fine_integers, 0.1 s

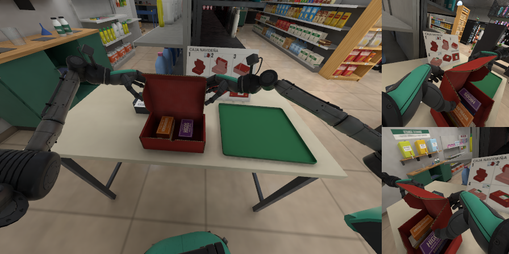R 581 -149 998, -3 80 -61, 98 15 14, 70, tips 15 3 124, 21 87 126, 4 87 125, -13 88 122, -28 90 109. L 637 67 997, -40 -68 -62, -81 58 -12, 68, tips 15 -4 124, 21 -88 125, 4 -87 125, -12 -88 122, -27 -89 109. Base. Camera 154 -16 1267, 69 -14 -71, -18 -98 3
58125,-14893,99838,-14951,-18613,-8913,6976,1481,252,12410,2092,8715,12558,368,8742,12527,-1250,8779,12153,-2800,9023,10854,63687,6696,99683,9936,-20906,6370,6823,1476,-421,12425,2110,-8752,12547,400,-8737,12508,-1237,-8791,12154,-2726,-8921,10918,0,0,0

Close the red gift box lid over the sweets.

56700,-14585,99183,-14894,-19605,-9684,6109,1545,778,12415,2092,8417,12558,368,8327,12528,-1250,8358,12153,-2750,8554,10961,62259,6995,99025,9617,-21703,7333,5483,1578,-1829,12373,2110,-8102,12547,400,-8387,12508,-1237,-8370,12154,-2723,-8596,10924,3,-7,0
